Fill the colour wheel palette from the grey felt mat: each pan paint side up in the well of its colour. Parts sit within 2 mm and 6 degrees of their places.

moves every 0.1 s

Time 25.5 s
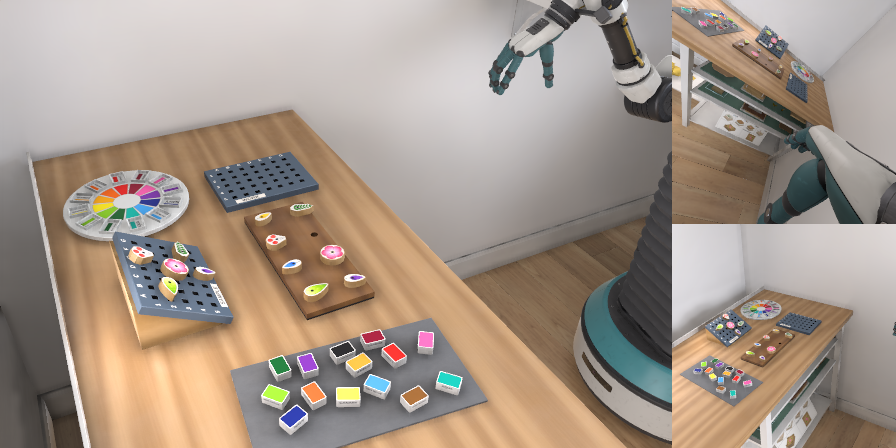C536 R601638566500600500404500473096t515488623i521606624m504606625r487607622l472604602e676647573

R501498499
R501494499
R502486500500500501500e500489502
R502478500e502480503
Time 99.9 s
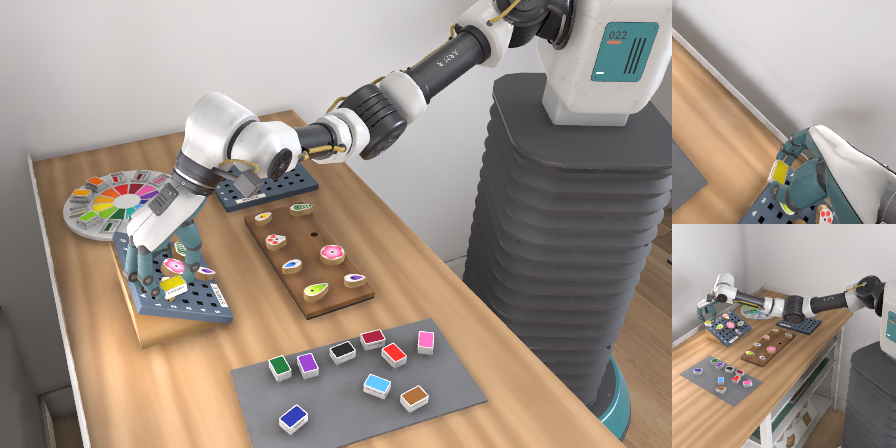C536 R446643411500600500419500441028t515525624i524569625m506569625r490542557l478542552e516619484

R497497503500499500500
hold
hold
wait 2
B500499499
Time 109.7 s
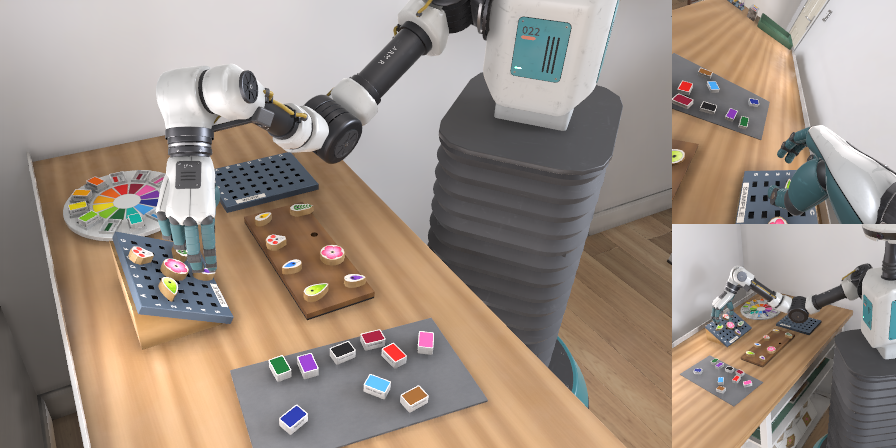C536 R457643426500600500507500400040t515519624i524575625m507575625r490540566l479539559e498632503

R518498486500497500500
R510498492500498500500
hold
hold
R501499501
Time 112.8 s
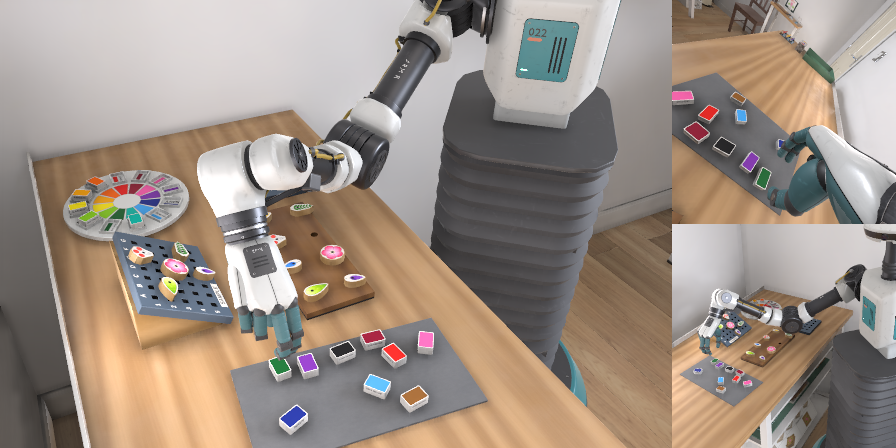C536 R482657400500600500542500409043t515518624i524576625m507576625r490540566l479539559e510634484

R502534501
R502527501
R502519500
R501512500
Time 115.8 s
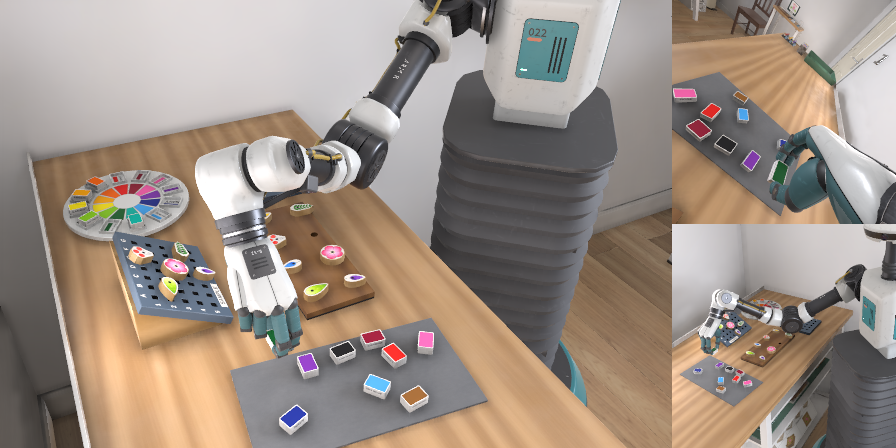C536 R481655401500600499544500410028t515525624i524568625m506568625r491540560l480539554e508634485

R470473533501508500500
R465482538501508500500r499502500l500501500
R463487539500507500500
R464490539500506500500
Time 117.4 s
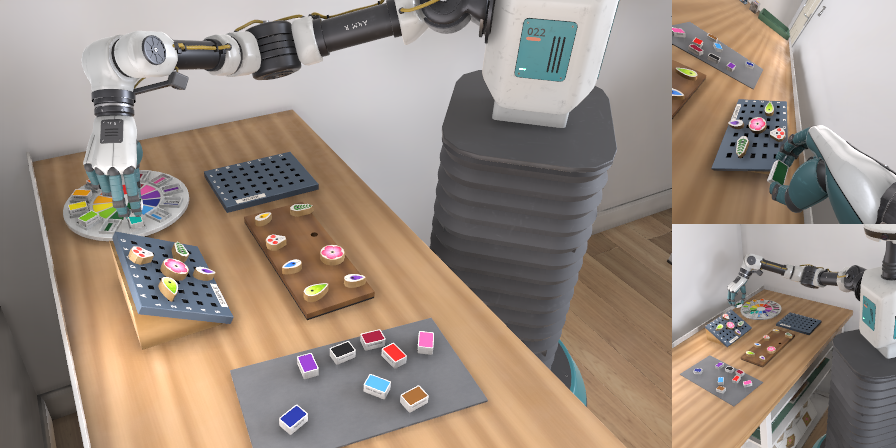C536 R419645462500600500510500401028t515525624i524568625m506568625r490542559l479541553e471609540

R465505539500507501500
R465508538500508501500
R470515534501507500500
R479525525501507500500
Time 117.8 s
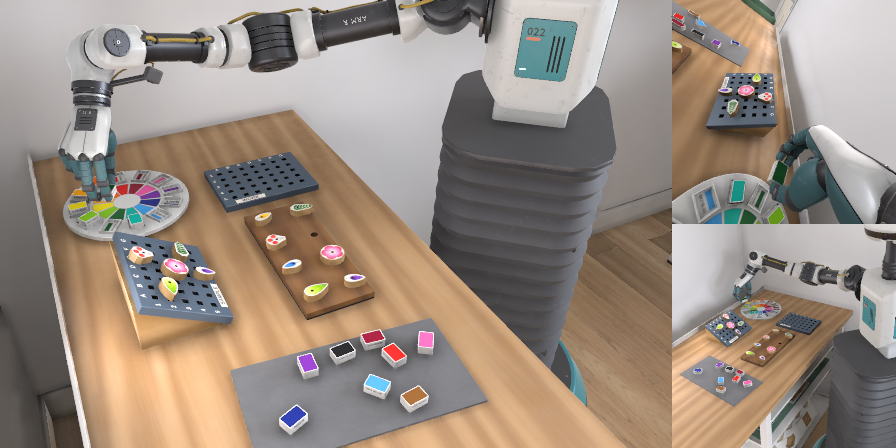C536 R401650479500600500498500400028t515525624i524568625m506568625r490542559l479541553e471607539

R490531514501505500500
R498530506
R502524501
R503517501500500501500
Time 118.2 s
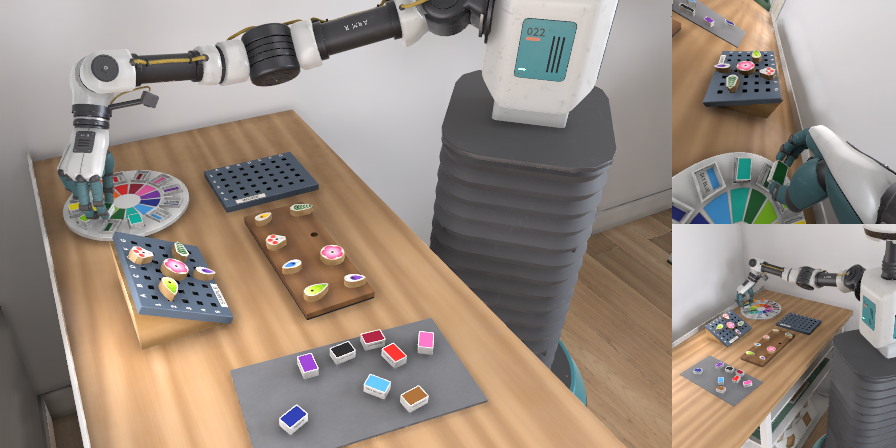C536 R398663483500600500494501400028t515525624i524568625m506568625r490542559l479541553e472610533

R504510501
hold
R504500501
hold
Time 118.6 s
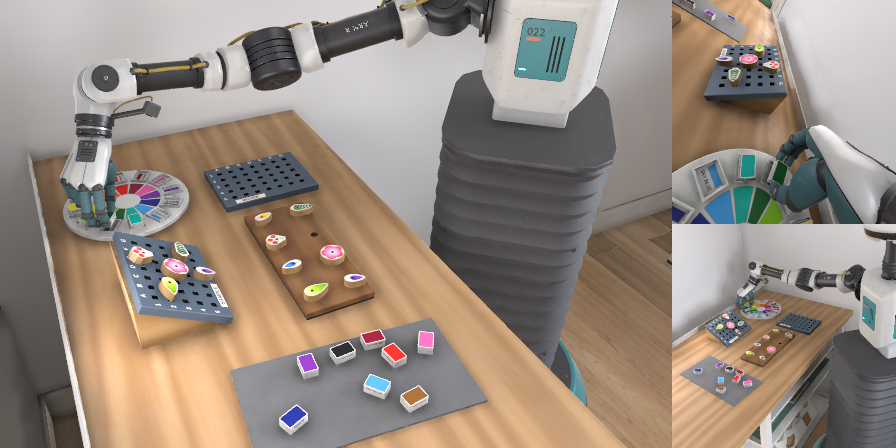C536 R398666483500600500494500400028t515525624i524568625m506568625r490542559l479541553e472611532

hold
R503497501
hold
hold
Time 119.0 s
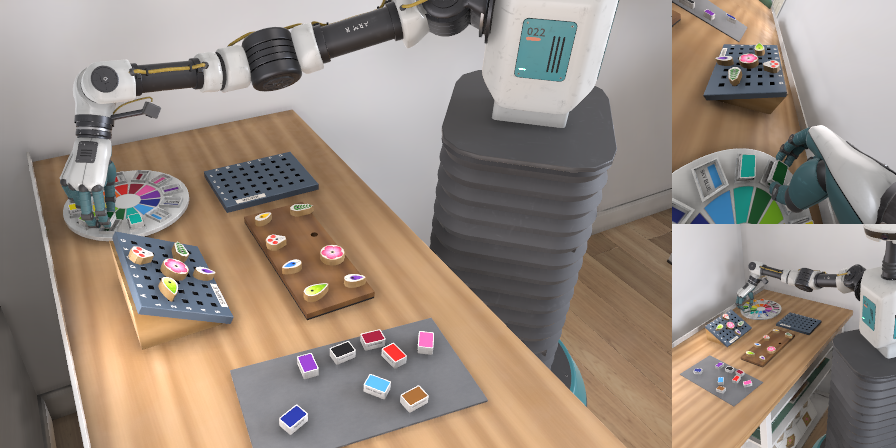C536 R397666483500600500494500400028t515525624i524568625m506568625r490542559l479541553e472611531

hold
hold
R505499502500501500500
R506501501500502500500
R505502501
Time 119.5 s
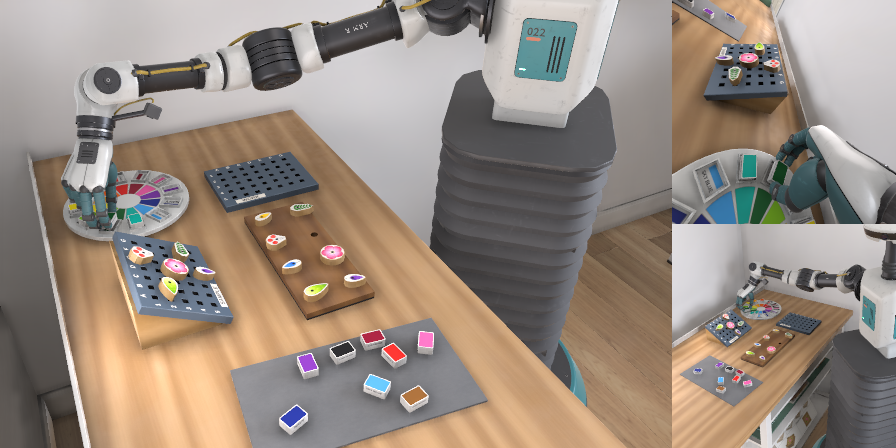C536 R398667483500600501493501400028t515525624i524568625m506568625r490542559l479541553e472612534

R504502501
R504501501
R504500501
R503499501
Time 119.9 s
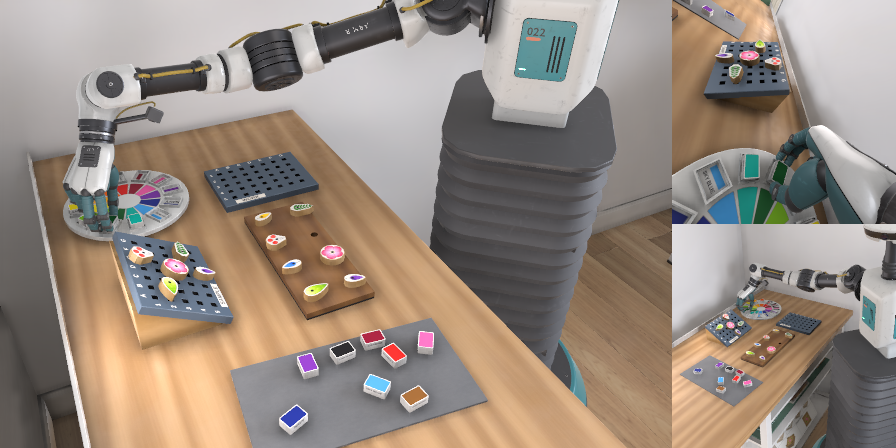C536 R398669483500600500492500400028t515525624i524568625m506568625r490542559l479541553e472613534

hold
hold
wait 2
Rt501505499m500498500
Rt500502500i500499500m500499500
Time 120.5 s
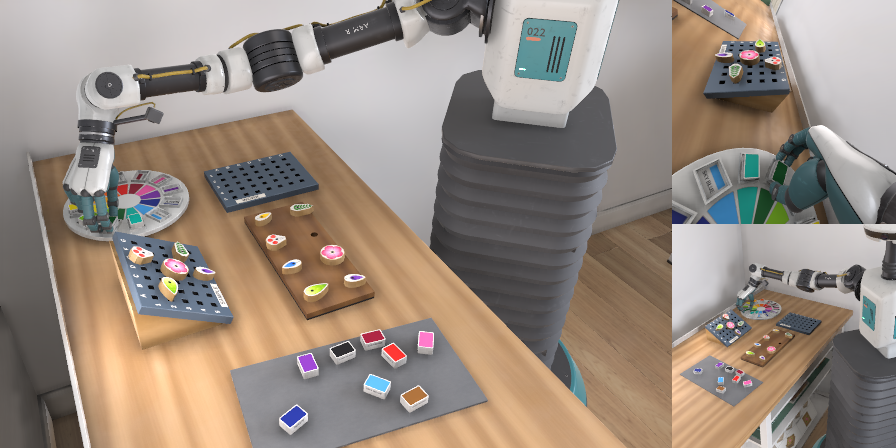C536 R398669483500600500492500400029t515525624i524568625m506568625r490542559l479541553e472613533

Rt500499500i500501500m500501500
Rt500497500i500503500m500503500
Rt500495500i500505500m500505500
Rt500495500i500506500m500505500r500499503l500499502
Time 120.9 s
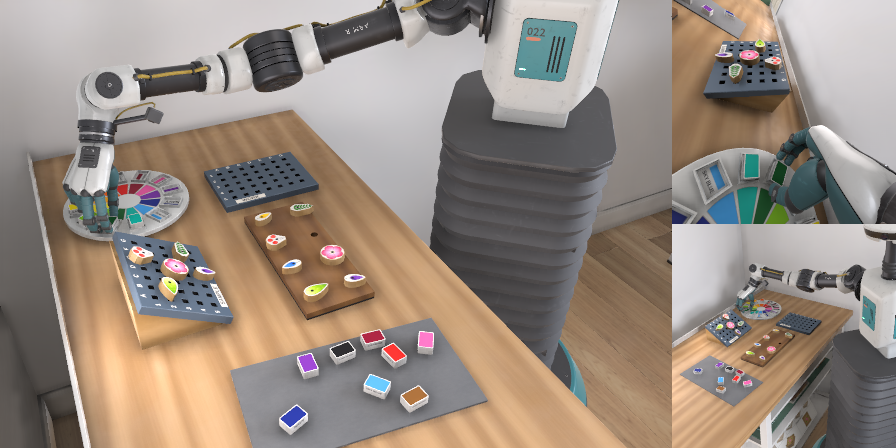C536 R398669483500600500492500400033t515522624i524570625m506570625r490542559l479541553e472613533

Rt500497500i500504500r500498503
Rr500498504l501498503
R504496502r500499503l501498503
R504486502
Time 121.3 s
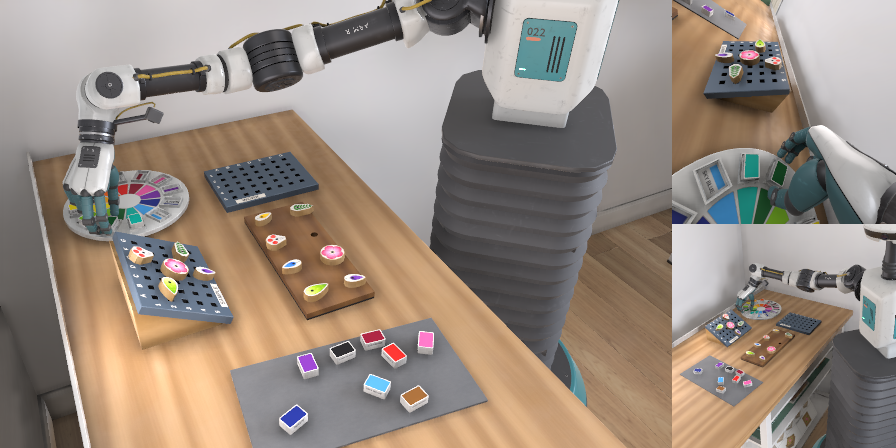C536 R398669483500600500492500400041t515519624i524575625m506575625r490540562l479539556e472613534

R504474501r500500502l500500502
R504460500499502500500
R507452496499503500500r500500502
R516460486500506501500r500501501l500500501
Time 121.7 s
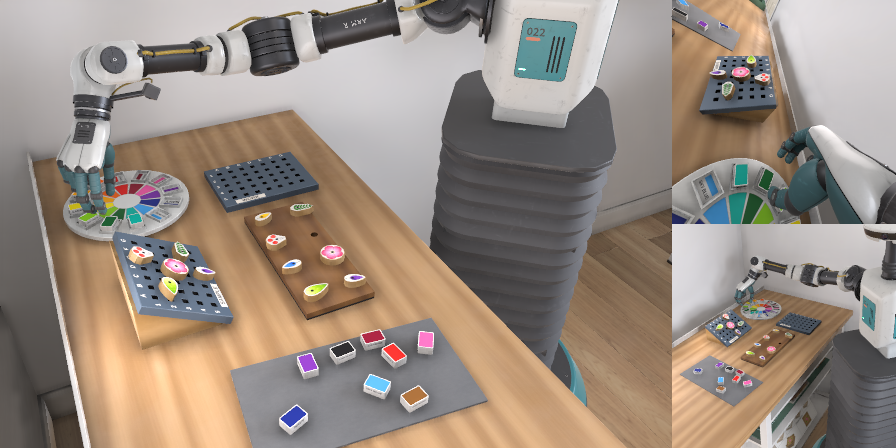C536 R399655482500600500490500400041t515519624i524575625m506575625r490540565l479539558e471607541

R526475475500508500500
R533485466500508500500
R536488461499508500500
R538491458499507499500
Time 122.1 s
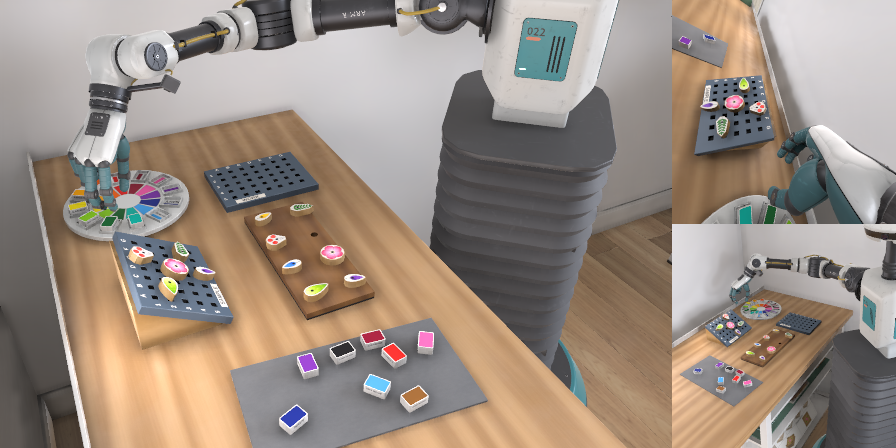C536 R411647469499600501479500402041t515519624i524575625m506575625r490540566l478538559e470600551

R538492458499507499500
R537494457499507500500
R537495457500507500500
R538495456500507500500
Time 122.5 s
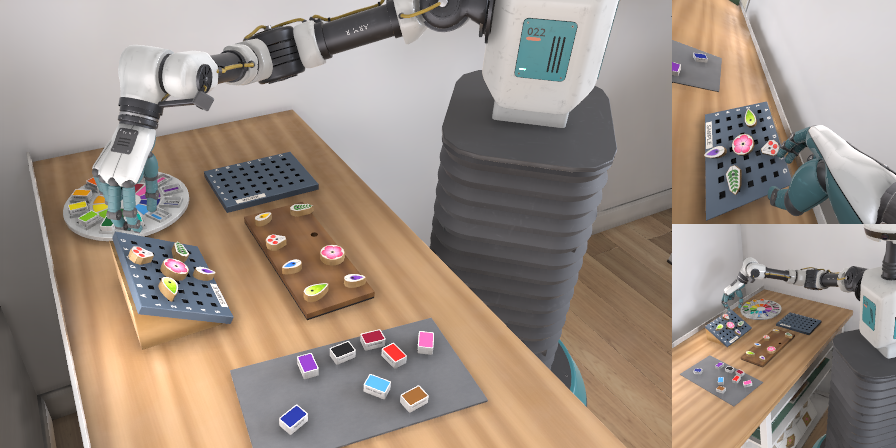C536 R427645451500600500469500405041t515519624i524575625m506575625r490540566l478538559e474617540

R537495456500507500500
R537497457500507501500
R537498458500506501500
R538498458500506501500
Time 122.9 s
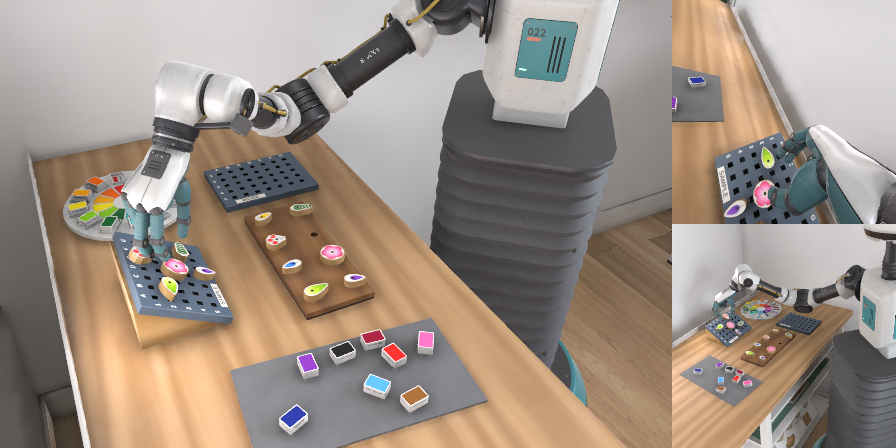C536 R440644435500600500461500408041t515519624i524575625m506575625r490540566l478538559e486633517

R538499457500506500500
R537500457500506500500
R536500458500507500500
R537501458500507501500
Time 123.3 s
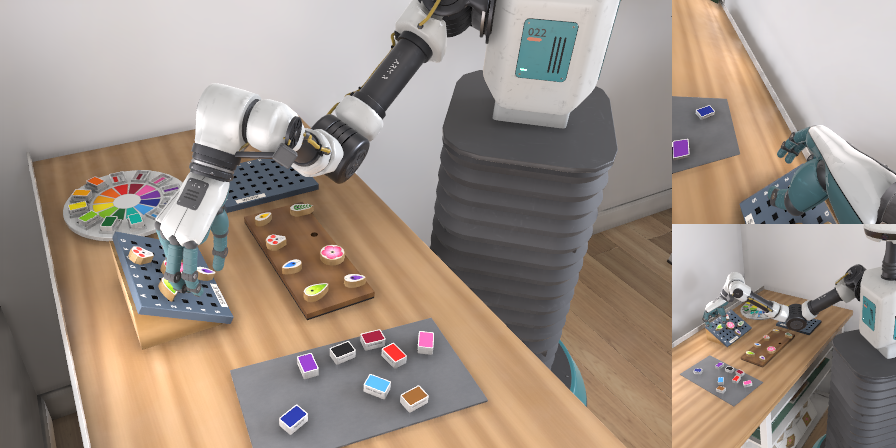C536 R458645414500600500451500413041t515519624i524575625m506575625r490540566l478538559e504639494

R537502458500506501500
R537503458500507501500
R537504458500507500500
R537507458500508500500
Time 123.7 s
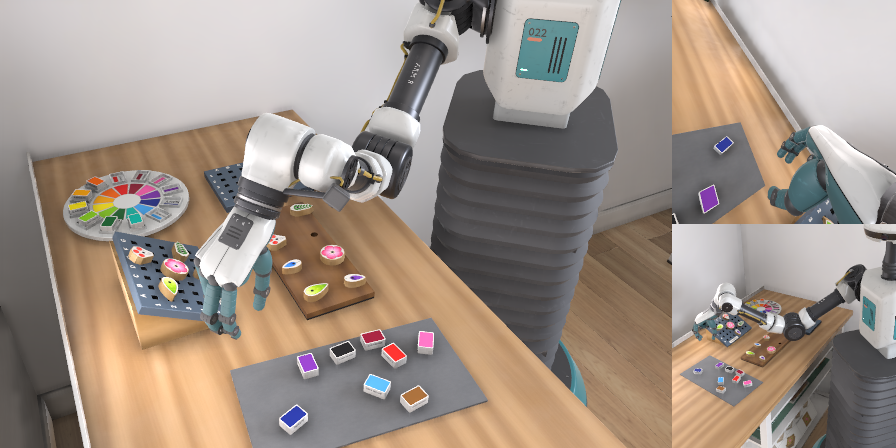C536 R474647396500600500443500418041t515519624i524575625m506575625r490540566l478538559e522636478

R536509459500508501500
R532515463500508501500
R526523471499509500500
R517530482499507500500
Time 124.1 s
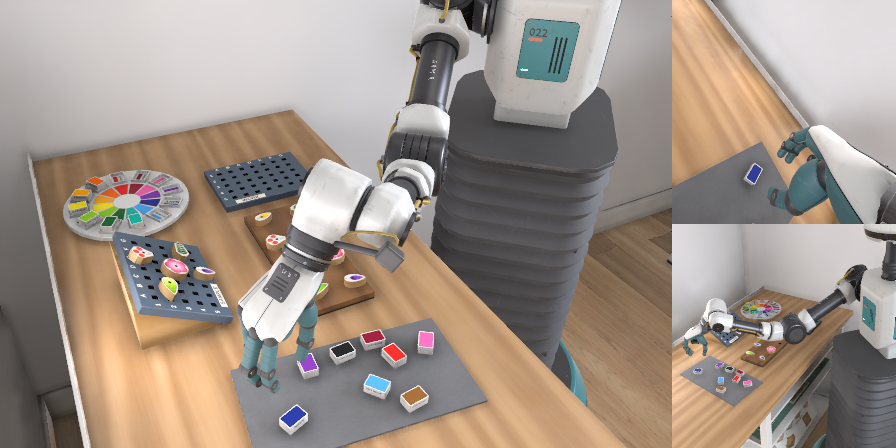C536 R487654381500600500433500426041t515519624i524575625m506575625r490540566l478538559e535629469

R507531493
R502526500
R500519502
R501511501
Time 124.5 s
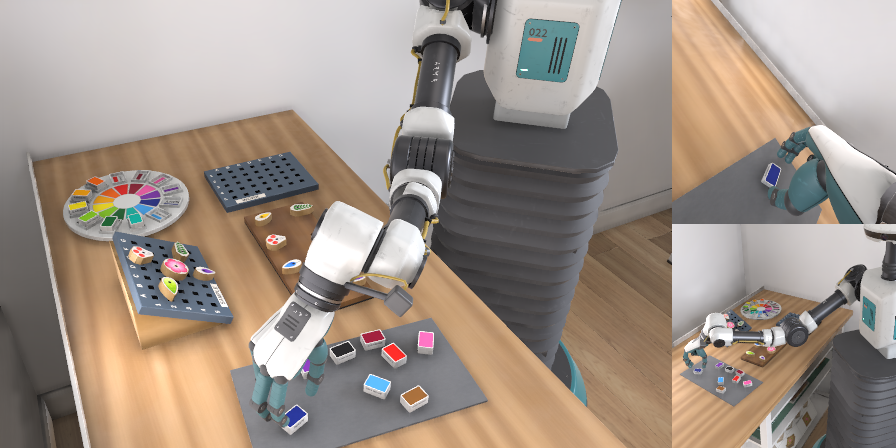C536 R489665379500600500431500427041t515519624i524575625m506575625r490540566l478538559e536631470

R501505501500501500500
R501500501
hold
R501498501
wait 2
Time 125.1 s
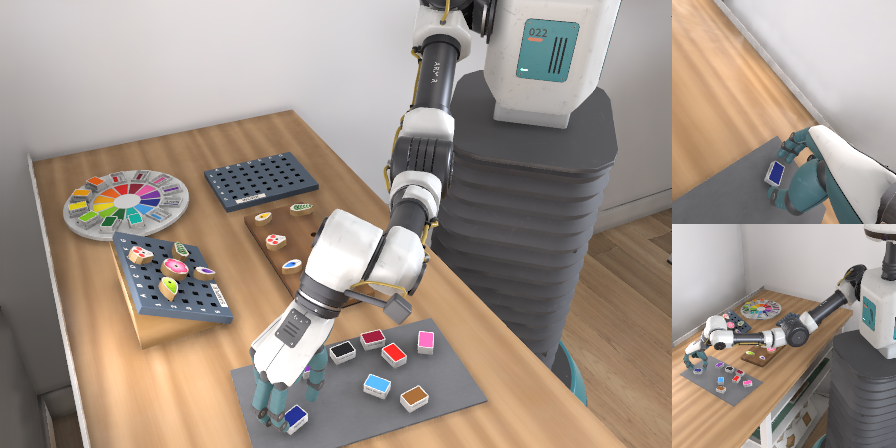C536 R489667379500600500431500428041t515519624i524575625m506575625r490540566l478538559e536632470

R500502501
R499506501
R499508501
R500507501
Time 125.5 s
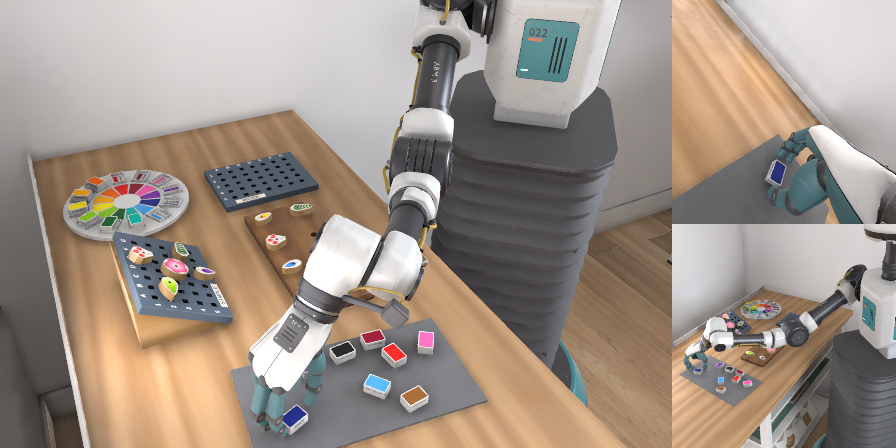C536 R488670379500600500431500428041t515519624i524575625m506575625r490540566l478538559e536632470

hold
R502500501
hold
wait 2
Rt500505500i500495500m500495500
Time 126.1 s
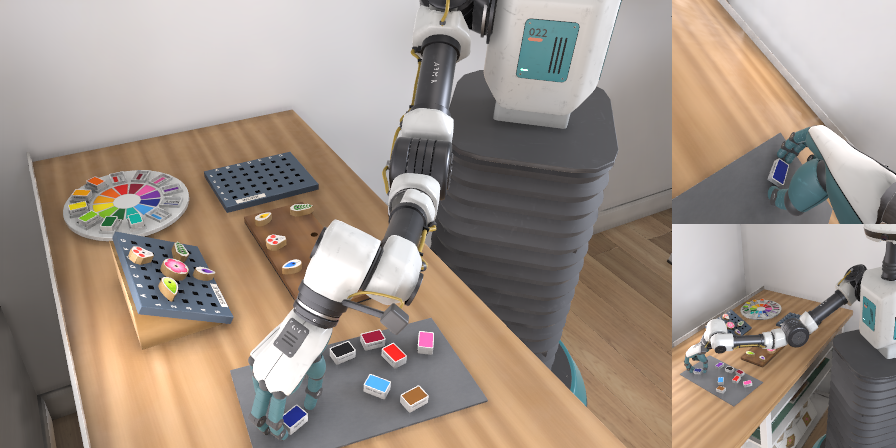C536 R488671379500600500431500428041t515519624i524575625m506574625r490540566l478538559e536632470

hold
Rt500505500i500495500m500495500
Rt500501500i500499500m500499500
Rt500505499i499497499m500497499l500501500
Rt501512497i499494499m500494498r500500497l501501498
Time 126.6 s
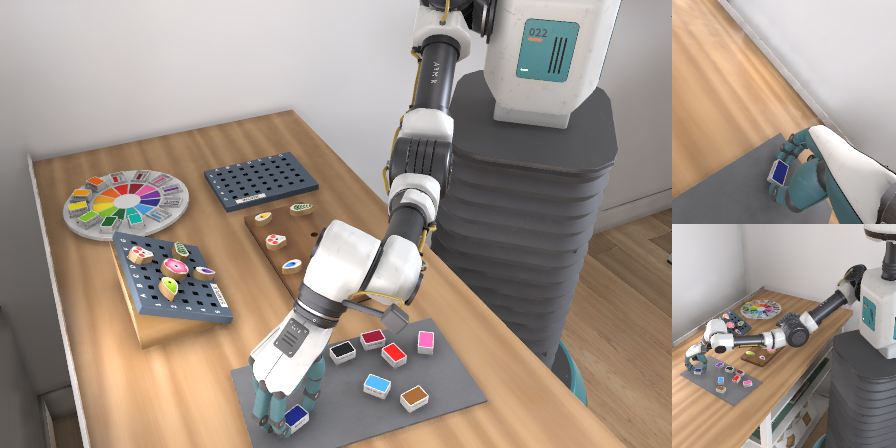C536 R488671379500600500431500428031t515524624i524569625m506569625r490540566l478539559e536632470

Rt501517496i499491498m500492497
Rt501515496r500500497l501501497
R501492501t501514497r500500497
R501481501t501513497i499493498l500500498
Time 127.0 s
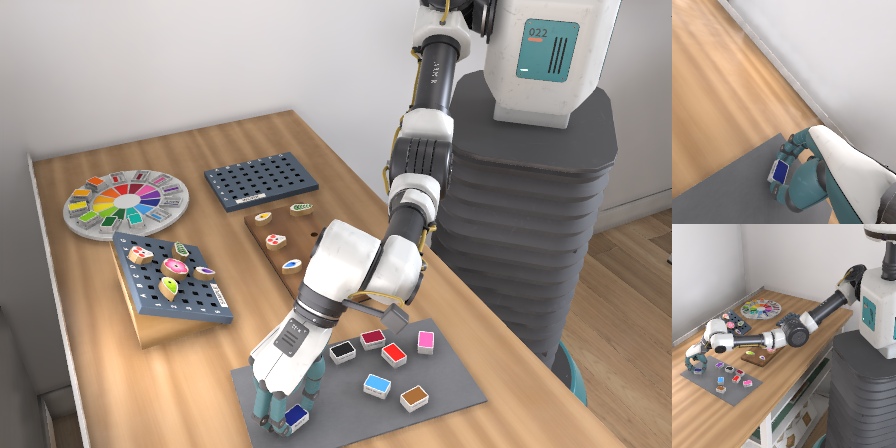C536 R488671379500600500431500428027t515526624i524568625m506568625r490540562l479540556e536632470

R500466502t501511498i499494499m500494499r500500497l500500498
R498454504500502501500l500500498
R492450510500504501500t501510498i500495499m500495499r500501497l500501498
R484454518500505500500t501508498i500496499m499496498l500501498
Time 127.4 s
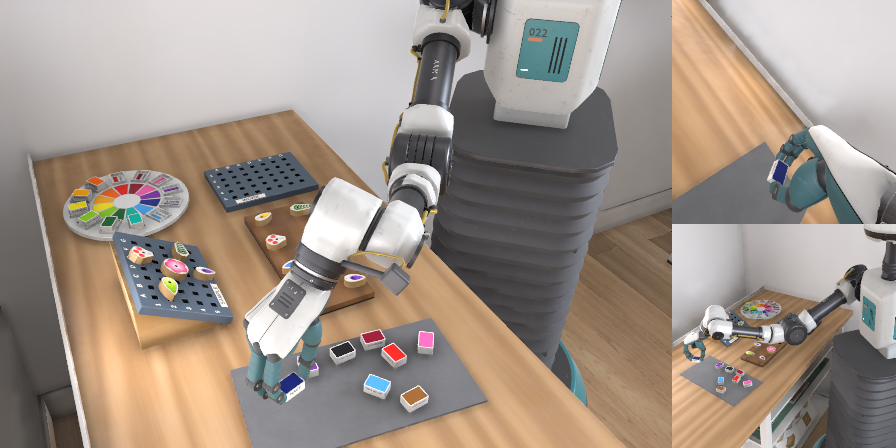C536 R487654381499600500429499430028t515525624i524568625m507568625r490541559l479540554e535629469

R478463524500506500500t501507498i500497499r500501498l500501498
R476476526501505500500t501505499m500497499r500501498
R479487524501504500500
R485493517t500509498i499496499
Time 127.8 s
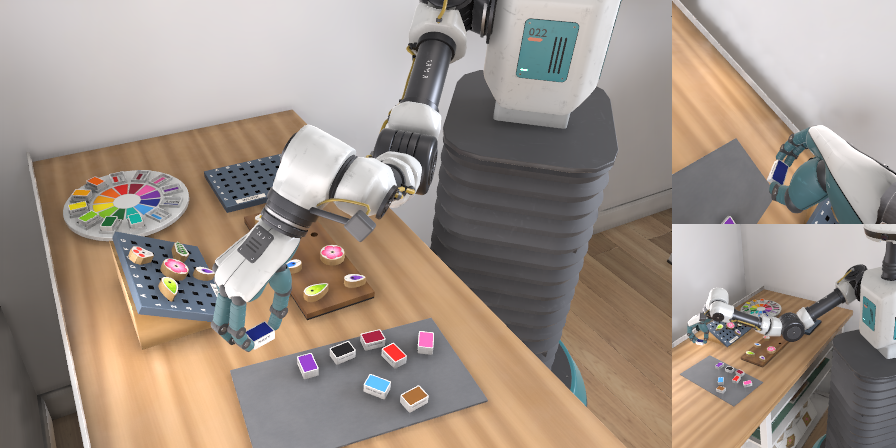C536 R477644390499600500424500435028t515524624i524568625m506568625r490542557l478541552e529630471

R492496510500501500500t500510498m500496499r499501500
Rr499501499
hold
hold
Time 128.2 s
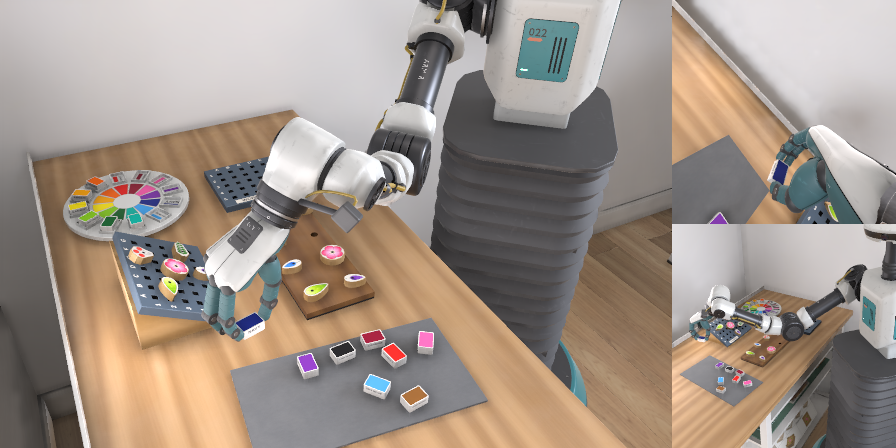C536 R474643393499600500423500436028t515525624i524568625m507568625r490543556l478541551e527630472

R501498501
B500500499
B499500493
B498501482
B497502469
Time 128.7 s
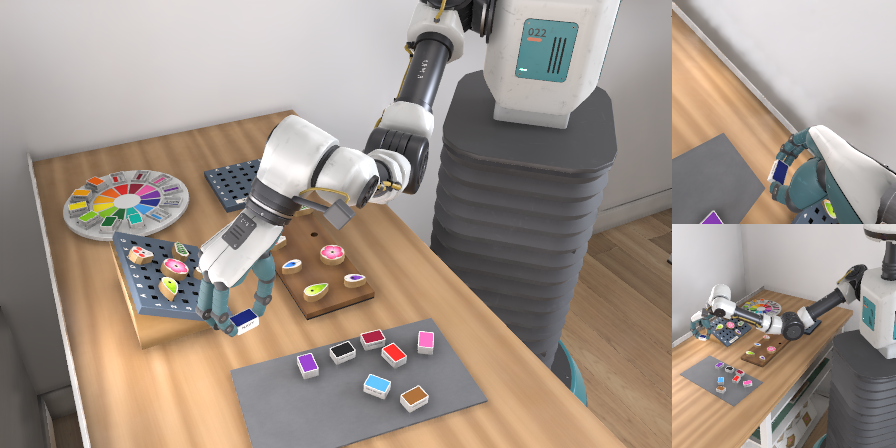C536 R471643396499600500422500438028t515525624i524568625m507568625r490543556l478541551e525630474

B496503457
B495503446
B495504437
B494504432
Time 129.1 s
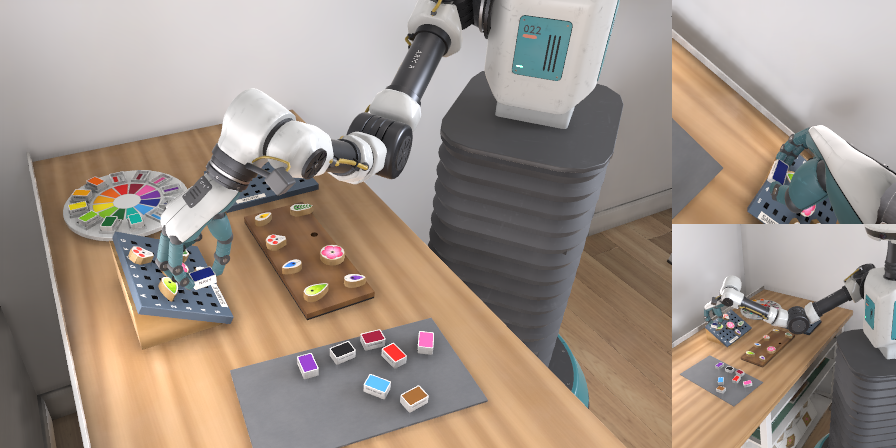C536 R453643419499600500413500451028t515525624i524568625m507568625r490543556l478541551e519631487

B493505427
Rt501508498l500501499 B493505426
B494505427
B494504430
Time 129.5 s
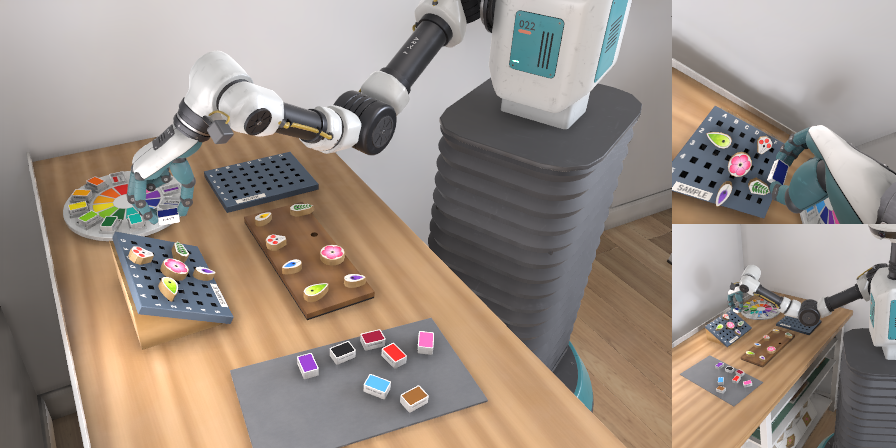C536 R433643457500600500404500472028t515525624i524568625m507568625r490543556l478542551e513630508

B494504435
Rt501510498i500495499m499495498 B495503443
B496503452
B496502464
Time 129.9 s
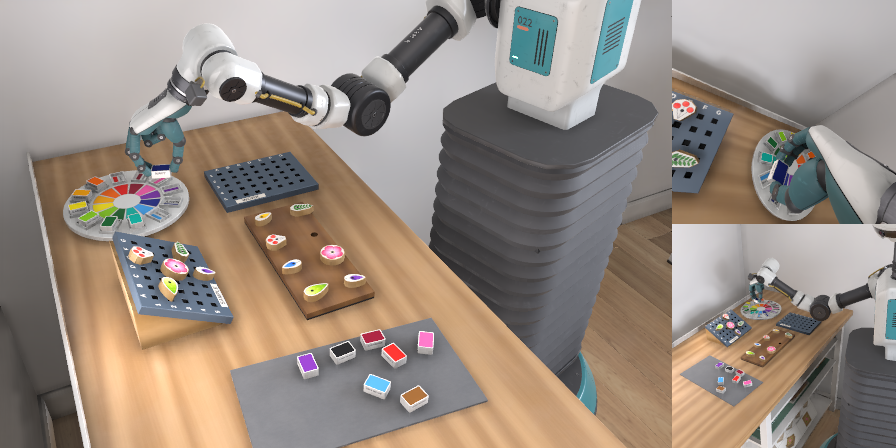C536 R424643489500600500401500489028t515525624i524568625m506568625r490543556l478542551e512630526

B497501477
B499501489
hold
hold
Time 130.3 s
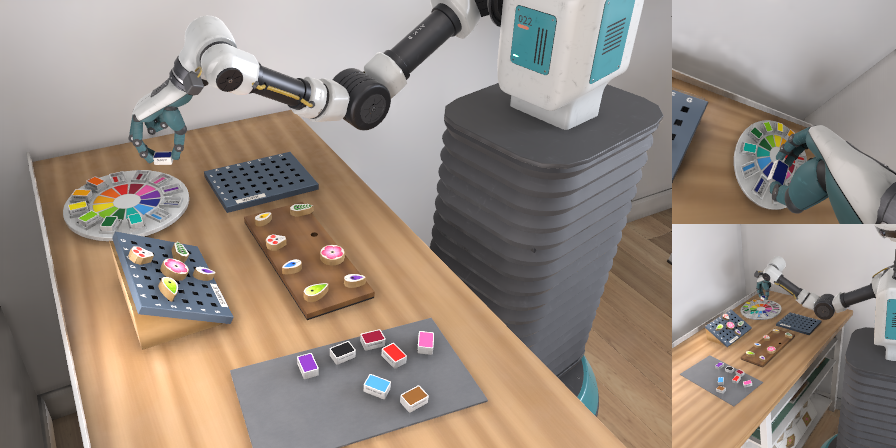C536 R423643498500600500400500494028t515525624i524568625m506568625r490543556l478542551e512630530

hold
hold
hold
hold
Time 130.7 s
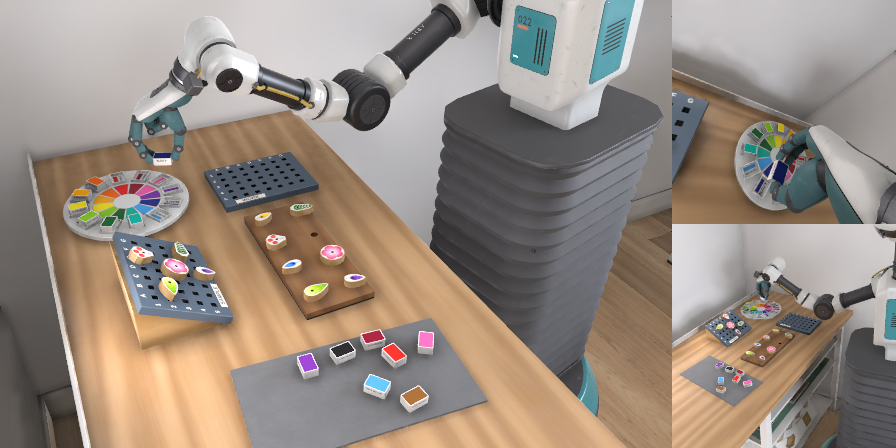C536 R423643497500600500400500494028t515525624i524568625m506568625r490543556l478542551e512630530

hold
R499505508500503500500
R498514515500506500500
R498528516500507500500
